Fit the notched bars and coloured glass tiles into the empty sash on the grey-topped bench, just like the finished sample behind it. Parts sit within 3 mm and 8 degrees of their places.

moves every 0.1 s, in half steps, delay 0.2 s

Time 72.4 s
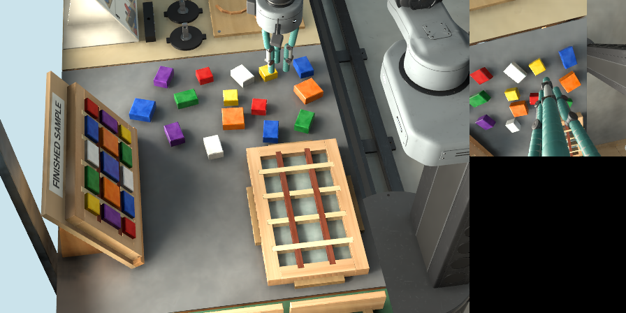C553 R517820552500600499580501560024e560705558

R476500480500492500540
R455500463500484500540
R442502446500476500540
R437512437502468501500
R434522438502462501500
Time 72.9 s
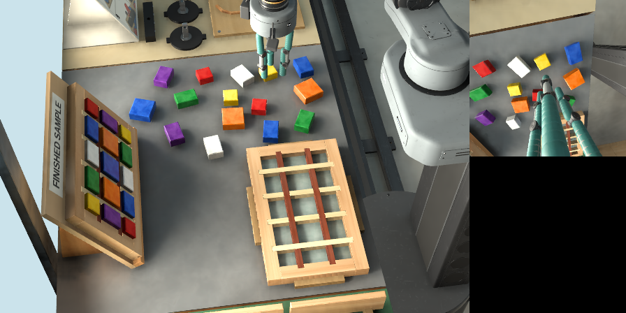C553 R512820548500600499576501565038e555706555

R431520436502462501500
R429512435501464503500
R443510447499474502500
R462512464499486502500
R479512483499494502500
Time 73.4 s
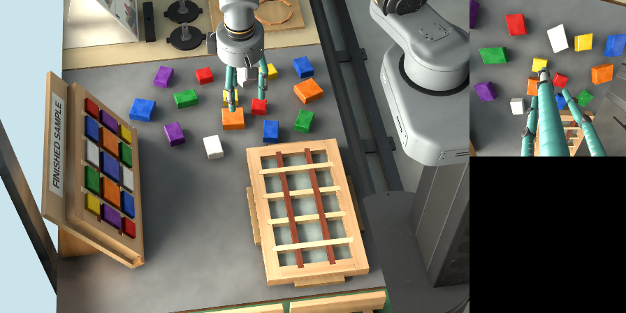C553 R495823530501600500552499586070e538712544

R492512494
hold
hold
R500500500
hold
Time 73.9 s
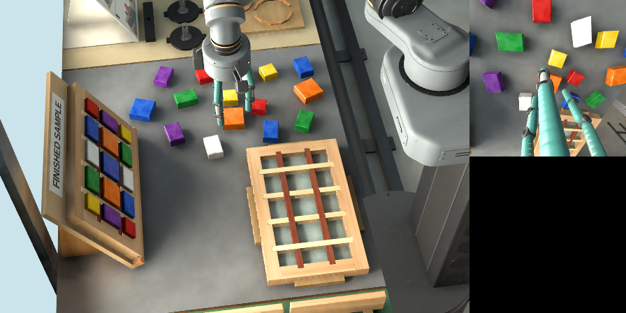C553 R489826525500600500546500589070e533716540

hold
hold
R502516501
R502530501
R502530501
R500520500500498500500
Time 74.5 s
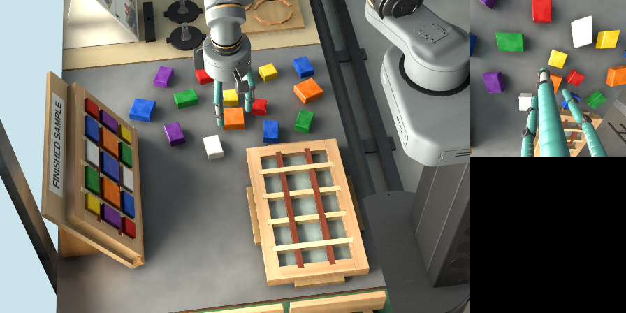C553 R489828525500600500546500589070e532716540

R500512500
hold
hold
hold
R500498500500500500483
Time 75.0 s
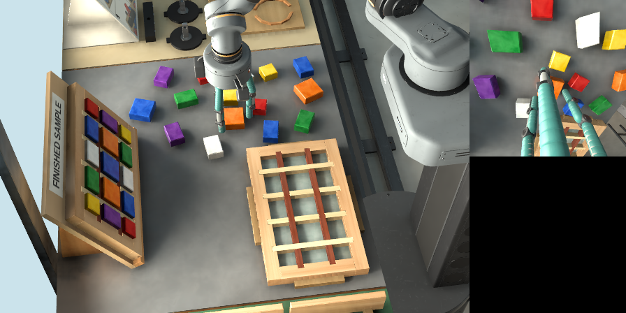C553 R489833525500600500545500589070e530719540

hold
R500500500
hold
hold
hold
R500498500500500500492
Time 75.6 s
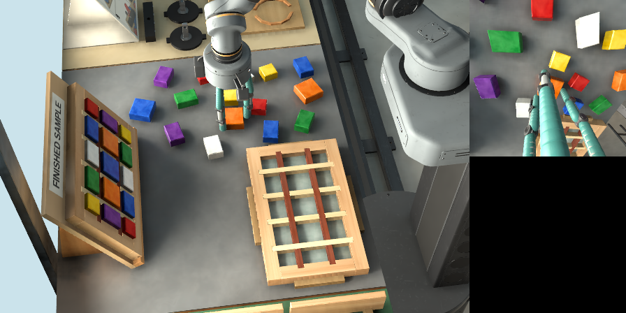C553 R489832525500600500545500589060e530718540

R500486500
R502468496
R510448478
R524440454502500501500
R539454423504500502504
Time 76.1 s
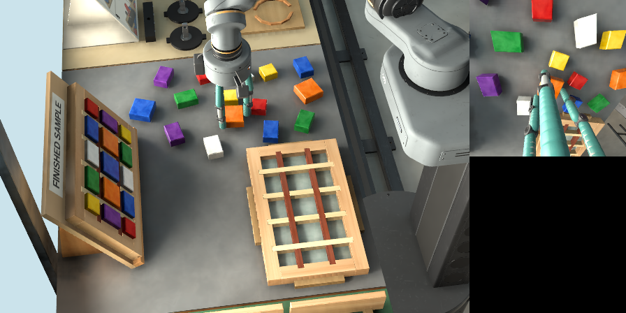C553 R489829525500600500545500589059e532717540

R547476401504498502500e535490455
R551490392e526500446
R554496391501496503500e519498441
R552500390501496503500
R553500388501496503500
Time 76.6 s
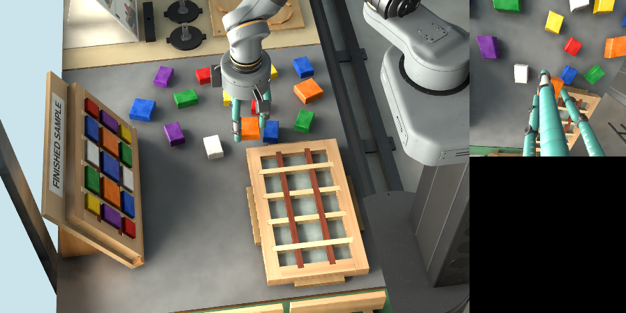C553 R500819504498600502544499590059e541712530

R554500391501498503500
R554500391501498503500
R552500390501496503500
R552500390501496503500
R549502397501498503500
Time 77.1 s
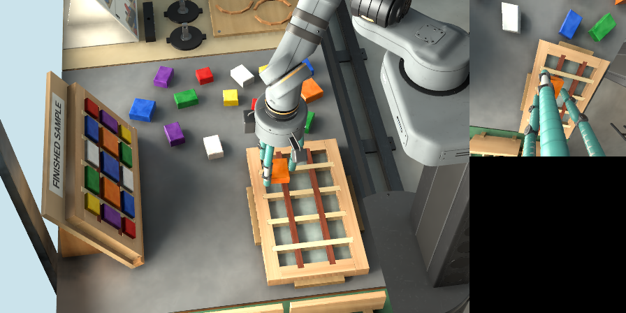C553 R515820475495600504542498591059e545712512

R545504410501498503500
R533508434
R520510458
R509510480
R503508493
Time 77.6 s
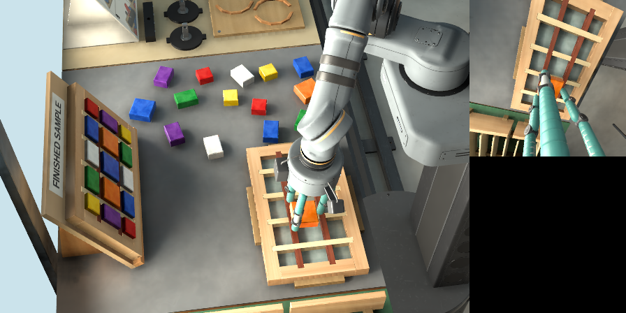C553 R527821450493600506540497592059e548717493

R501504498
hold
hold
R504508500498498499500
R509514500
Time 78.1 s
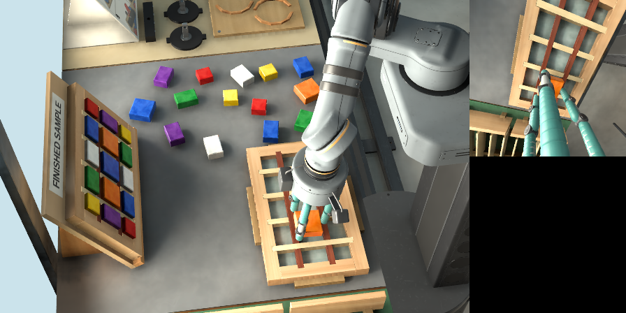C553 R529823447493600505540498592059e549718491

R506516501
R503512499501500498500
R504508497
R504506495
R503506499495500496500
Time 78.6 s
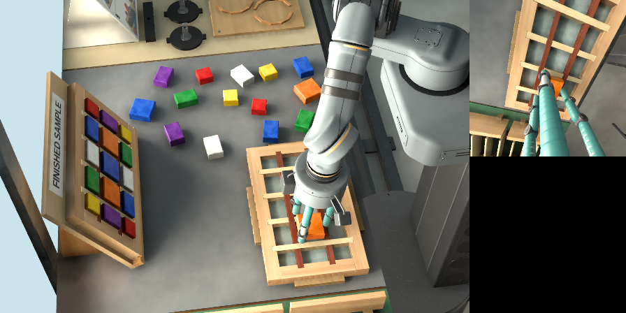C553 R530826447494600505539498592059e549720490

R499508502493500492500
R496510505491500491500
R496512505494500493500
R496510503
R500510500499500497500
